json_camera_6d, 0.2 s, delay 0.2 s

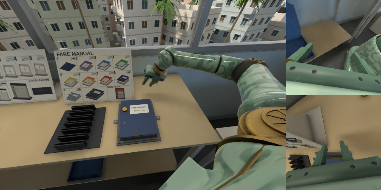R 27 -68 652, -41 48 78, 91 18 36, 36. L -356 515 457, 55 -12 83, 78 42 -46, 110. Base. Head -37 43. Camera 1303, 0 -73 -69
{"right": {"position": [0.027, -0.068, 0.652], "rotation": [-0.031, -0.859, 0.511, 0.914, 0.183, 0.363], "gripper": 0.036}, "left": {"position": [-0.356, 0.515, 0.457], "rotation": [0.289, -0.901, -0.323, 0.784, 0.416, -0.461], "gripper": 0.110}, "base": [0.000, 0.000, 0.000], "head": [-0.651, 0.758]}

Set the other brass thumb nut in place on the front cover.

{"right": {"position": [0.090, -0.112, 0.718], "rotation": [-0.373, -0.927, 0.035, 0.695, -0.254, 0.673], "gripper": 0.039}, "left": {"position": [-0.356, 0.515, 0.457], "rotation": [0.289, -0.901, -0.322, 0.784, 0.416, -0.461], "gripper": 0.110}, "base": [0.000, 0.000, 0.000], "head": [-0.651, 0.758]}
